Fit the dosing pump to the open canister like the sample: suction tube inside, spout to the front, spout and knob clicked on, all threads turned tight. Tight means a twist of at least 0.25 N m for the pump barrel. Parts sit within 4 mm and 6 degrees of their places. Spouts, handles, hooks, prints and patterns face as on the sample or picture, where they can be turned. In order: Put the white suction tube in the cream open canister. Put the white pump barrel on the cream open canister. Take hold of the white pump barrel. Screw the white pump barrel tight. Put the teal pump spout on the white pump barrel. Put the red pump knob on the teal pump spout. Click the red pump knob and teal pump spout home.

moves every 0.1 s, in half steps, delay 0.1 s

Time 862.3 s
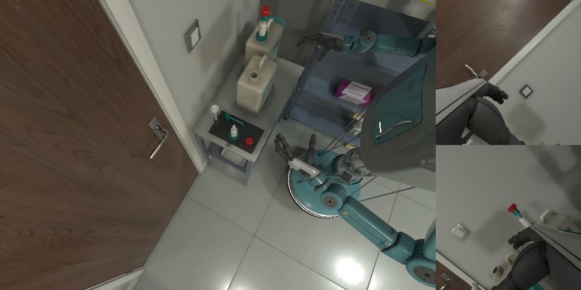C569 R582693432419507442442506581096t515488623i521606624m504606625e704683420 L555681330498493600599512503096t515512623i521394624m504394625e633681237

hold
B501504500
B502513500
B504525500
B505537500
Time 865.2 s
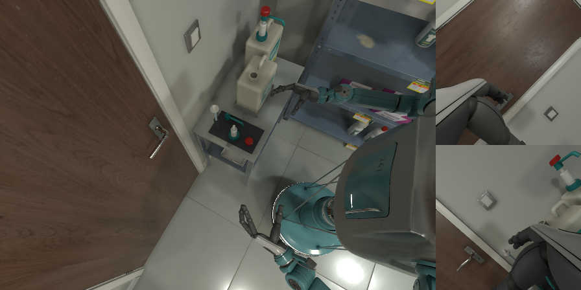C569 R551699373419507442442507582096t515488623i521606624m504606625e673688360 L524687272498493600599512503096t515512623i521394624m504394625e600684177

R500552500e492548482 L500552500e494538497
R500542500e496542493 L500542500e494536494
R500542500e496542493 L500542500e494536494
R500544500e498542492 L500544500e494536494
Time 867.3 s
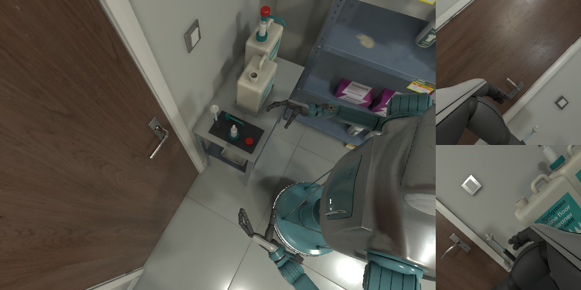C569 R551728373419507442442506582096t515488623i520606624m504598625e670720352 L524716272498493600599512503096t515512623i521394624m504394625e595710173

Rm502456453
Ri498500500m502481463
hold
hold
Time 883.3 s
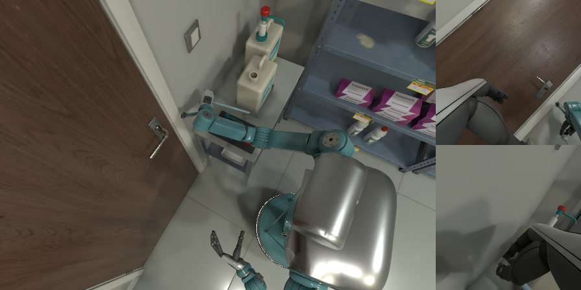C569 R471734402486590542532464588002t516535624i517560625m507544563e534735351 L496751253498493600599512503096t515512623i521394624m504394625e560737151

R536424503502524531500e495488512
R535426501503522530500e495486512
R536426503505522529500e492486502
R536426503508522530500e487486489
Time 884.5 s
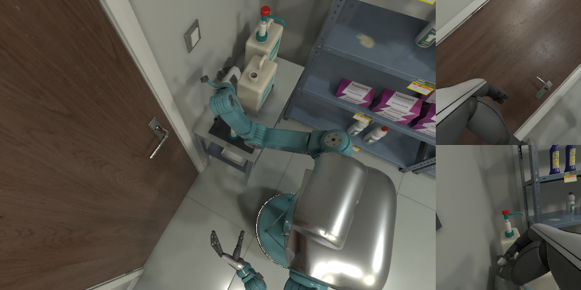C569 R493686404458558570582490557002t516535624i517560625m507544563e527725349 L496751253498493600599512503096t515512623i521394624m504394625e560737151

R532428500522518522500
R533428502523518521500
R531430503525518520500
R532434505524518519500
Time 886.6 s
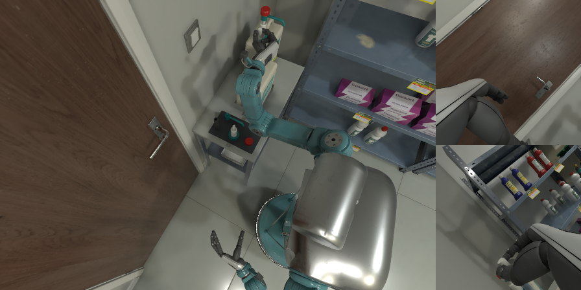C569 R527655419474505596596500526002t516535624i517560625m507544563e533723363 L496751253498493600599512503096t515512623i521394624m504394625e560737151

R500498500496500500500
R499498503496500500500
R499502503497500502500
R498514501497500502500
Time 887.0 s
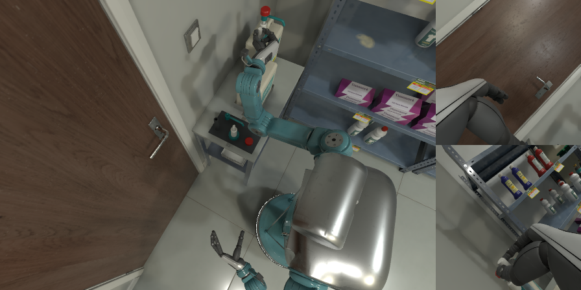C569 R527654419474507596596501526002t516535624i517560625m507544563e532722363 L496751253498493600599512503096t515512623i521394624m504394625e560737151

R500528500
R500550500
R500572500
R500590500
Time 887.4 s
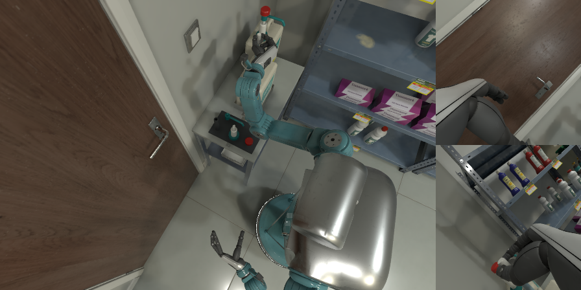C569 R526662419473508596596502527001t516535624i517560625m507544563e534727362 L496751253498493600599512503096t515512623i521394624m504394625e560737151

R500602500e554578481
R500606500t503516495m500501499e562576479
R500606500e563572474
R500606500e561566470
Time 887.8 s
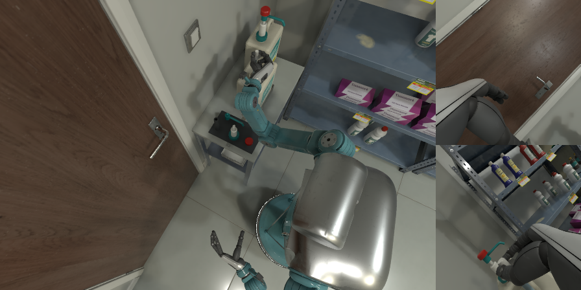C569 R526684419473508596596502527002t516535624i517560625m507545563e545743357 L496751253498493600599512503096t515512623i521394624m504394625e560737151

R500606500e560558468
R500596500e557546470
R500582500
R500560500
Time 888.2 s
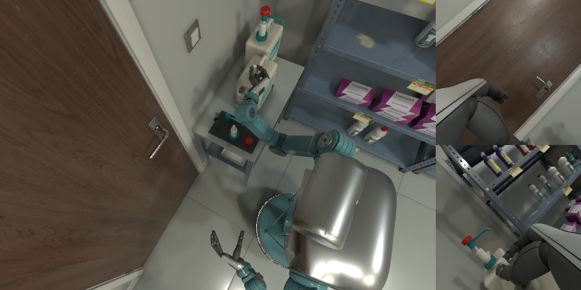C569 R526705419473508596596502527002t516535624i517560625m507545563e558755351 L496751253498493600599512503096t515512623i521394624m504394625e560737151

R500540500t501513496i501488496
R500520500t500504499i500496499
R500508500t500499500i500501500
Rt500499500
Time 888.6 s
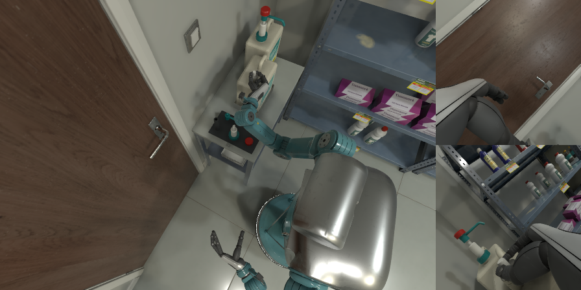C569 R527712419473508596596502526003t516534625i516561626m507545563e563759348 L496751253498493600599512503096t515512623i521394624m504394625e560737151

R500502500t500498500i500502500
Rt500498500i500502500
Rt500493500i500506500m500500502
Rt500491500i500508500m500499506
Rt499492500i499506500
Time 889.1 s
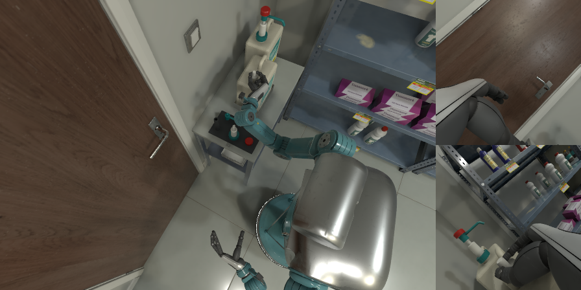C569 R527713419473508596596502526008t516531625i516564626m507545563e563759348 L496751253498493600599512503096t515512623i521394624m504394625e560737151

Rm499500506
Rm499500506
R500496500m500500502 L500498500
R500488500m500500502e492490482 L500488500501500502500e499492498
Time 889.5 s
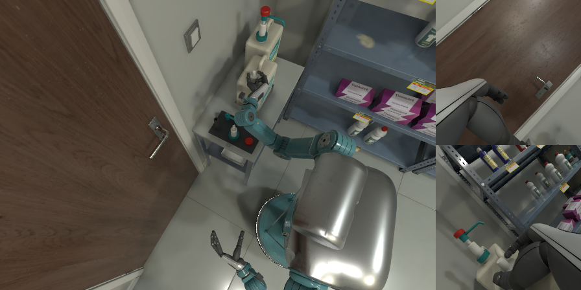C569 R527713419473508596596502526018t515523625i515570626m506544570e563759348 L496751253498493600599512503096t515512623i521394624m504394625e560737151

R502474499m500500502e488476466 L500474500e498480497
R503460498e488460463 L502460499e500468496
R502450499501500502500e487450468 L502452499e503462496
R502444499m500500501e487446473 L500446500e504460495
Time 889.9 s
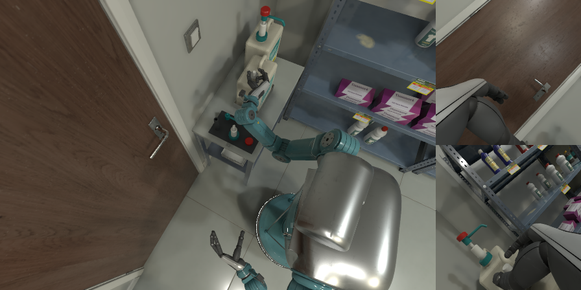C569 R527707419473508596596502527019t515523625i515570626m506544573e561754343 L496746252498492600599513503096t515512623i521394624m504394625e559733151

R500452500e493448479 L500450500e503462498
R500458500e499450482 L500456500e502464499
R500458500e498450485 L500458500e502464499
R500460500e501452486 L500460500e503466501
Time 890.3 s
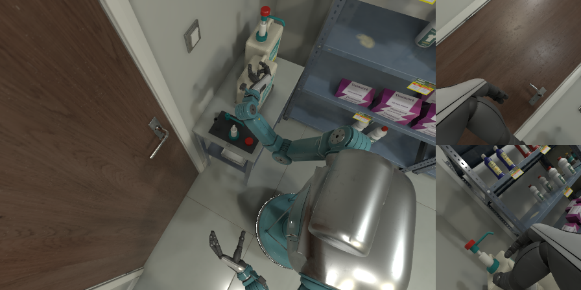C569 R527696419473507596596503526019t515523625i515570626m506544574e559743338 L496735252498492600599513503096t515512623i521394624m504394625e560725150

R500462500e502452487 L500462500e503466501
R500460500e500450488 L500458500e503464501
R500458500e500450488 L500458500e502462499
R498460501e500450488 L500460500e500462500
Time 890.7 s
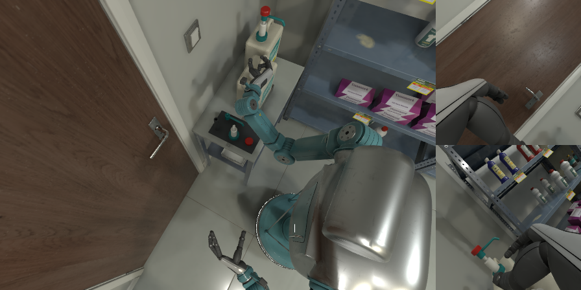C569 R527688419473507596596503526019t515523625i515570626m506544574e559732335 L496726252498492600599513503096t515512623i521394624m504394625e561717150

R498462501e501450490 L500462500e500462500
R498464501499500498500e503452489 L498464501e500462500
R500472500e507454487 L498472501e498464501
R497486499e505470488 L500484500e498476501
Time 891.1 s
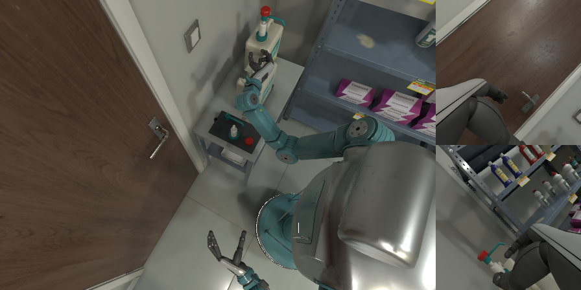C569 R527679419473508596596503526019t515523625i515570626m506544574e559722333 L496718253498492600599513503096t515512623i521394624m504394625e561709150

Re501490493 L500496500
R498502501 L498502501499500498500
hold
hold
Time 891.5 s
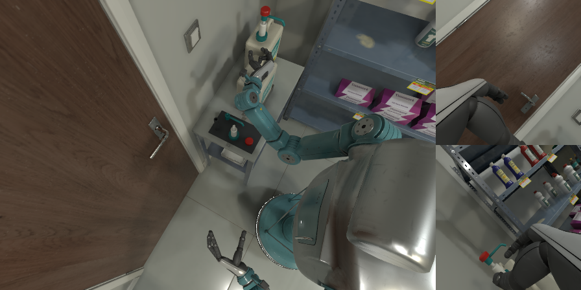C569 R526678419473508596596502527019t515523625i515570626m506544574e560718331 L496717253498493600599512503096t515512623i521394624m504394625e560706151

L502498499
R498504497498498497500t500496500i500505500
R496512489494492490500t500490500i500510500e522514506
R492528477489480481500t500489500i500511500e547526515
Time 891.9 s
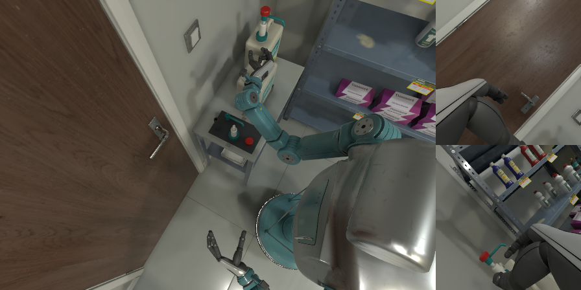C569 R526678419473509596596502527020t515522625i515571626m506544574e560718331 L496716253498493600599512503096t515512623i521394624m504394625e561706150

R489544467482468469500e568534524
R483560457476460458500e583534534
R476570449473454451500e588526551
R471576445472450449500e581512558
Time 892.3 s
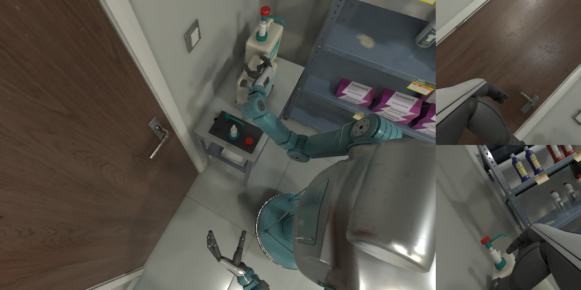C569 R523688412458527587587486547035t515512625i515582626m506544574e573725336 L496716253498493600599512503096t515512623i521394624m504394625e561706150

R471578445471450448500e559508536
R471578445471450448500e537506509
R469578444469450449500e521506500
R467578445469450449500e510502501
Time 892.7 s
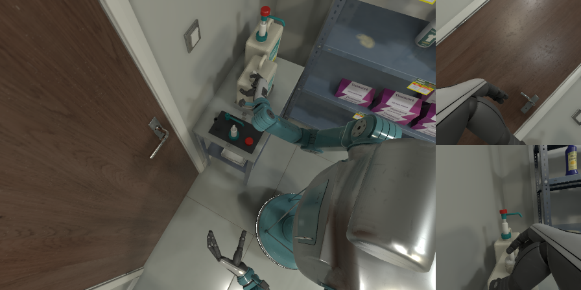C569 R517705399448561560556471578036t515512625i515582626m506544574e586727343 L496716253498493600599512503096t515512623i521394624m504394625e561706150

R465578446469450449500e498498505
R463580447472450449500e491494508
R463580447472452449500e482492508
R464576449473454451500e473490509
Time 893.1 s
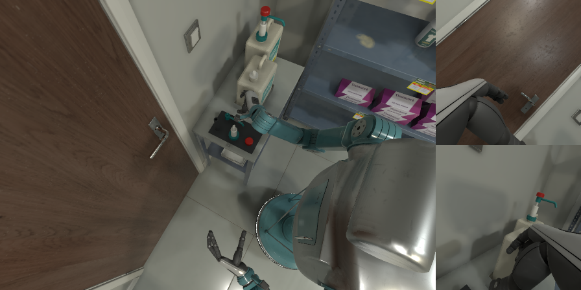C569 R510724386461588526513477596036t515512625i515582626m506544574e587727344 L496716253498493600599512503096t515512623i521394624m504394625e561706150

R466570452473456456500
R473558460478464464500
R483540473485478477500
R489522485493488488500
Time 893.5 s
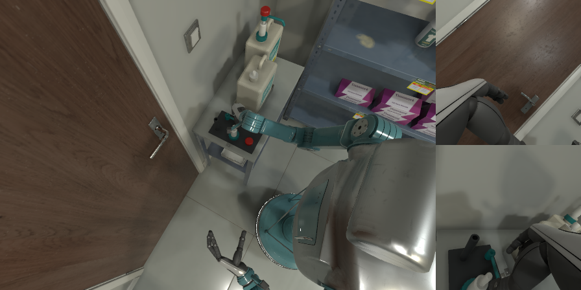C569 R504739375488599501479497598036t515512625i515582626m506544574e581725345 L496716253498493600599512503096t515512623i521394624m504394625e561706150

R494508494
hold
hold
hold
R500512500
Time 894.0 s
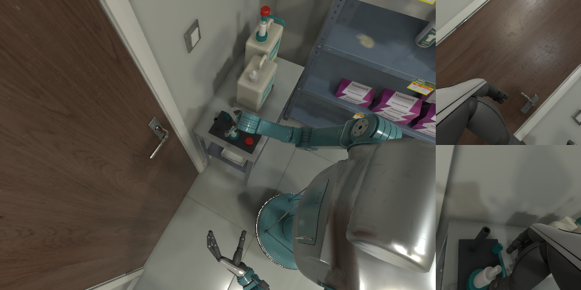C569 R503742373494600497473501596036t515512625i515582626m506544574e579724345 L496716253498493600599512503096t515512623i521394624m504394625e561706150

R500528500
R500546500
R500556500
R499558498498500501500
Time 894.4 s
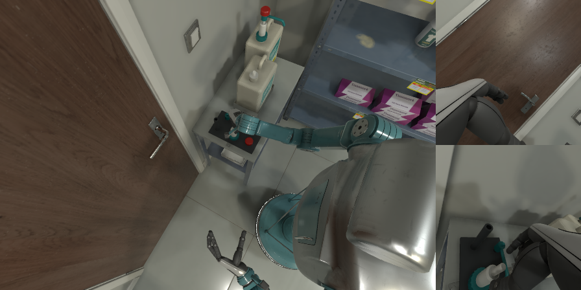C569 R503747373494600497473501596036t515512625i515582626m506544574e581725344 L496716253498493600599512503096t515512623i521394624m504394625e561706150

R500554500t500505500i500497500
R500542500t500511500i500492500
R502532499t500514500i500488500
R502518499t500512500i500488500
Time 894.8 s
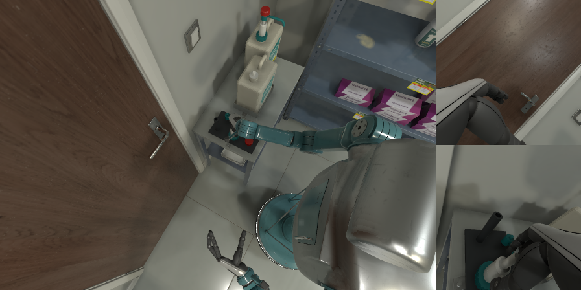C569 R503758373494600496473502596030t515516625i515579626m506544574e584727342 L496716253498493600599512503096t515512623i521394624m504394625e561706150

Rt500501499i500496499
Rt500506498i500493498m500500499
Rt501515496i502485496m500500497
R498496501t501514497i501487497
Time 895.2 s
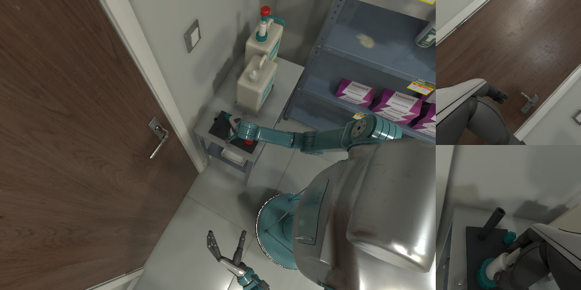C569 R503761373493600496473502596017t515524624i515569625m506544574e585727341 L496716253498493600599512503096t515512623i521394624m504394625e561706150

R498488501m500500497
R500478500t501513497i501488497m500500497
R500464500500496500500i502487497m500500497e496494514
R501448502500492500500t501514497m500500497e496492521
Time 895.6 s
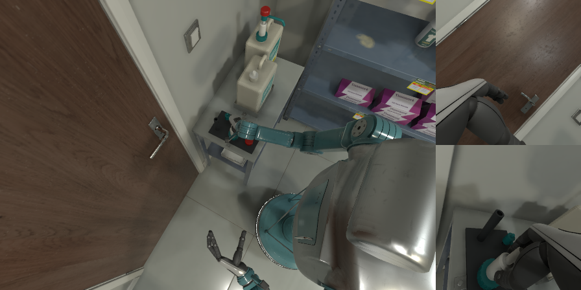C569 R503758373493600496473502596014t515526624i515567625m506544570e584727342 L496716253498493600599512503096t515512623i521394624m504394625e561706150

R503432510500482500500i502486496m500500497
R506422515500470500500t501516496i502485496m500500497
R511416524500456500500t501518495i502482495m500500497
R514416529499444498500t502520494i503480494m500500497
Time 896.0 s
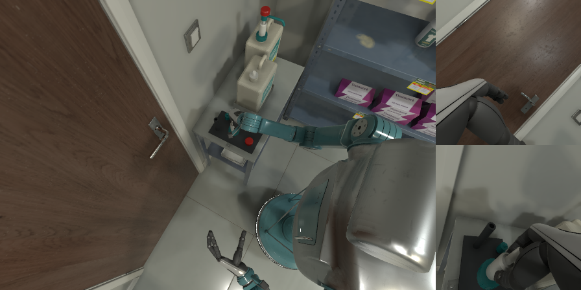C569 R504745374494600496461501592014t515526624i515567625m506544566e584725348 L496716253498493600599512503096t515512623i521394624m504394625e561706150

R516418532500438500500t502522493i503478493m500501498
R516418532500436500500m500501498
R516420537500436500500
R518422540500436500500
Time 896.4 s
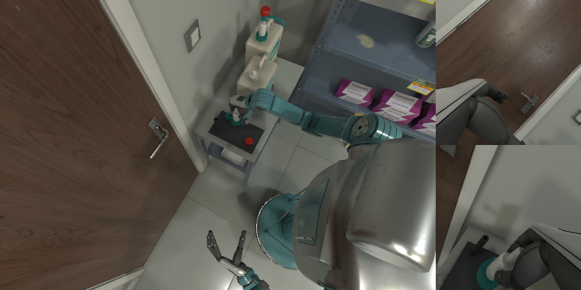C569 R507728381496600494426501567014t515527624i515567625m506545563e588719361 L496716253498493600599512503096t515512623i521394624m504394625e561706150

R520426544498436501500
R524428546497434499500
R527432552500434500500
R527438556500436500500
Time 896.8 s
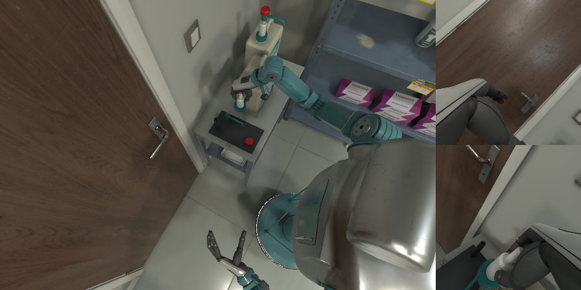C569 R511712390500600493403502526014t515527624i515567625m506545563e589708375 L496716253498493600599512503096t515512623i521394624m504394625e561706150

R529444559500436500500e505422557
R531446563500434500500e507410558
R532448565500434500500e504400553
R531450563500436500500e490398540
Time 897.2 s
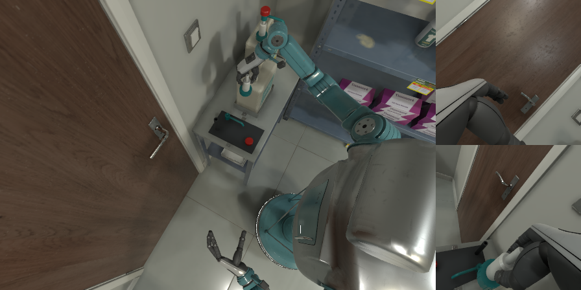C569 R518699403503600494402502479014t515527624i515567625m506545563e590692387 L496716253498493600599512503096t515512623i521394624m504394625e561706150

R530454561500438500500e475400528
R526460554500438500500e458404515
R522470543500446500500e455414505
R516480532501458502500e458430498
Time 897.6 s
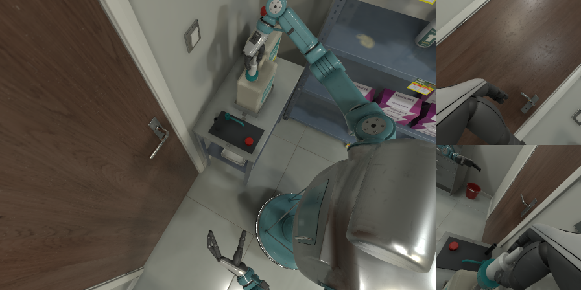C569 R524690415506600495422502437014t515527624i515567625m506545563e585671393 L496716253498493600599512503096t515512623i521394624m504394625e561706150

R511496519501472502500e470458496
R505510509502482499500e482480496
R502510503502492499500
hold
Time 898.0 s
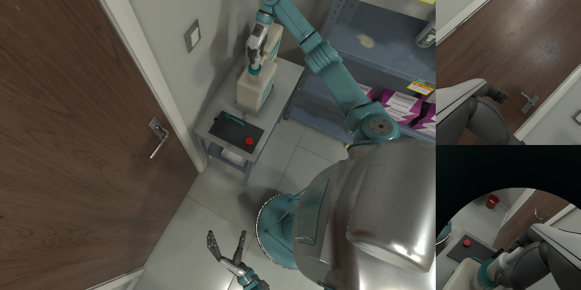C569 R527688420506600497439501421014t515527624i515567625m506545563e578660393 L496716253498493600599512503096t515512623i521394624m504394625e561706150

hold
hold
R497508502498510497500
R496518505497522495500
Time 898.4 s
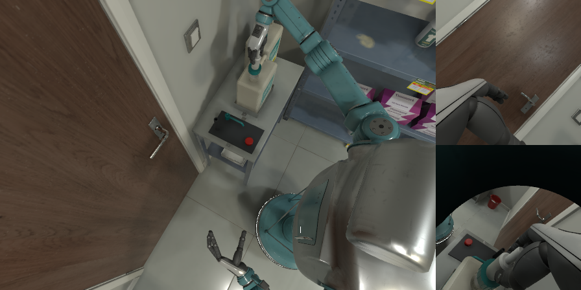C569 R527689420506600497439502420014t515527624i515567625m506545563e579660393 L496716253498493600599512503096t515512623i521394624m504394625e561706150

R496524505495526496500
R497526504495526496500
R498526501496516497500
R500524500
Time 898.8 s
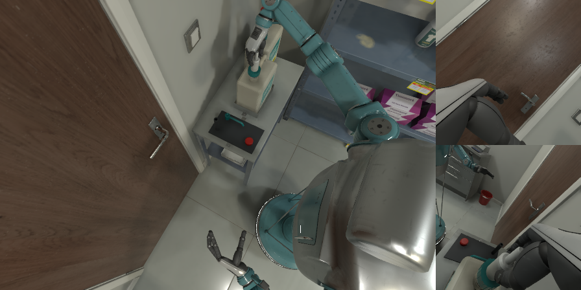C569 R526693421509599493427502432014t515527624i515567625m506545563e581664393 L496716253498493600599512503096t515512623i521394624m504394625e561706150

R500522500
R500518500
R500512500
hold
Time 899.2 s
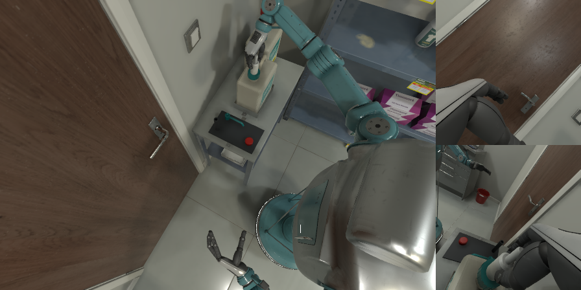C569 R526698421509599492425501433014t515527624i515567625m506545563e583667393 L496716253498493600599512503096t515512623i521394624m504394625e561706150

hold
R500502500500516500500
R500502500500536500500
R501502502500558500500
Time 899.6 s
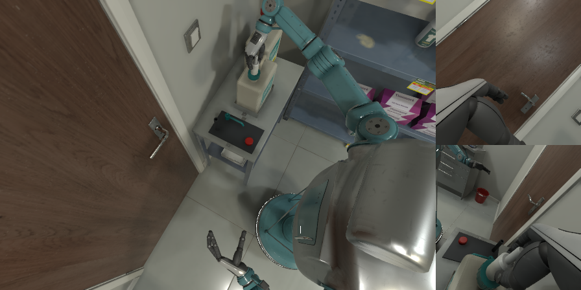C569 R526698421509599492423502437014t515527624i515567625m506545563e584668394 L496716253498493600599512503096t515512623i521394624m504394625e561706150

R502502503500576500500
R504502503500592500500
R503502501500604500500e618462502
R502502499498604501500
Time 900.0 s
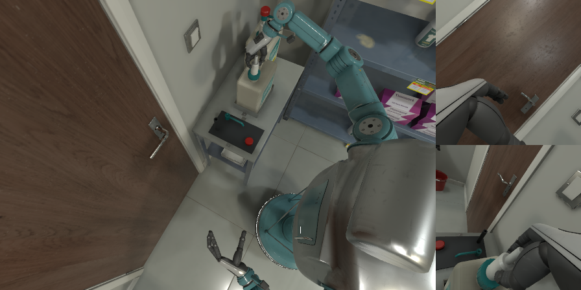C569 R526698421504599489401502483014t515527624i515567625m506545563e603670395 L496716252498493600599512503096t515512623i521394624m504394625e561706150

R502502499499600503500
R501502497501596502500
R502504495500596500500
R501504497498600501500
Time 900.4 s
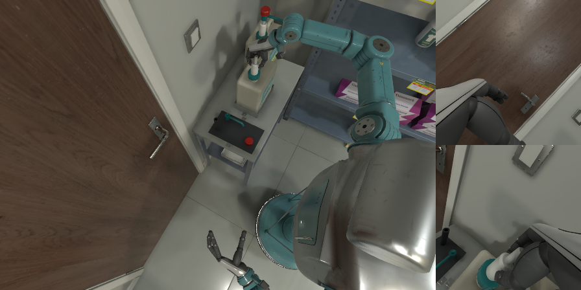C569 R526699421496599490415502553014t514527624i515567625m506545563e619660395 L496716253498493600599512503096t515512623i521394624m504394625e561706150

R501504497498604501500
R500502496500610500500
R498502497500612500500
R498502497502600499500
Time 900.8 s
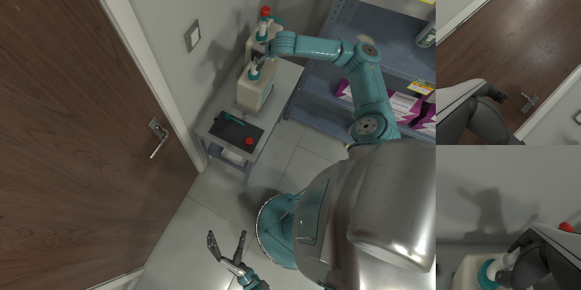C569 R526699421489599495474502597014t514527624i515567625m506545562e610669395 L496716253498493600599512503096t515512623i521394624m504394625e561706150

R497502495501574497500e423516493
R495502496499554498500e454468503
R495502496499546498500e468436509
R498502497499546498500e474428508
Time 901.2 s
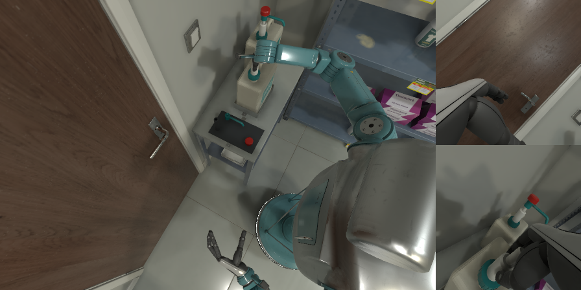C569 R526699421488599503531501595014t513527624i515567625m506545562e594672394 L496716253498493600599512503096t515512623i521394624m504394625e561706150

R496502497497548499500e467428503
R496502497497554499500e461430497
R496502497497556499500e451436491
R496502497499558498500e448444486
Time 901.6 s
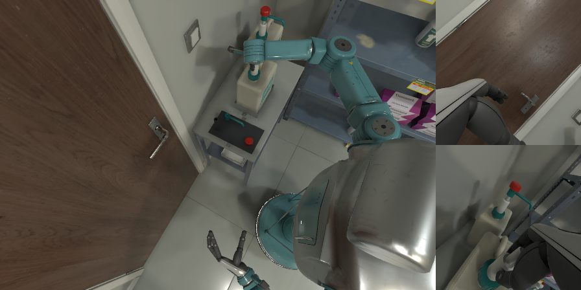C569 R526699420489599506562502578013t513527624i515568625m506545562e588658395 L496716253498493600599512503096t515512623i521394624m504394625e561706150

R496502497499562498500e444456481
R496502497499566498500e441460476
R496502497498556501500e452468479
R497500499498538501500t504519495i504480494
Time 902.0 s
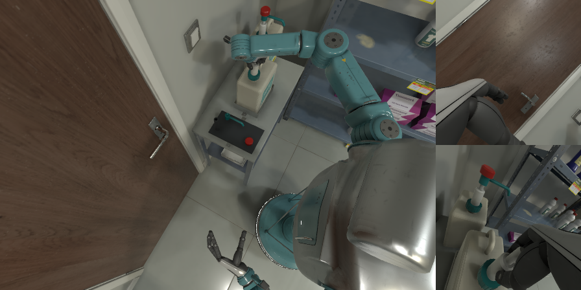C569 R526699420494599511590501544013t514527624i515567625m506545562e577648392 L496716253498493600599512503096t515512623i521394624m504394625e561706150

R497500499498510501500t502508498i502491498e485490494
R497502499497484499500t500499500i499500500e507484501
R498502501498454501500i499501500
R499502503497428502500t499498500i499501500
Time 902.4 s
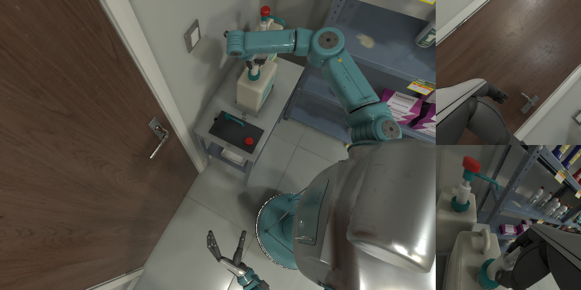C569 R526699420495599511594502534015t514527624i516569625m506545562e574644390 L496716252498493600599512503096t515512623i521394624m504394625e560706150

R502500503494408506500t499498500i500501500e586492523
R502500503492392507500t499496500i500502500
R500500504487384505500t501490500i501509499m500498504
R499500507486382503500t501490500i501511499m500499508
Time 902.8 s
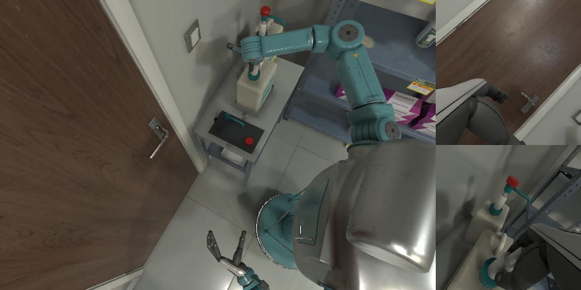C569 R526699420488599502556506583019t513524624i514572626m506545562e590643394 L496716252498493600599512503096t515512623i521394624m504394625e560706150

R498498508485384502500i501507500m500499508
R495500507483384498500i500502500m500501512
R492500507484384495500t501499500i500498500m500501510
R493500504487386493500m500501508
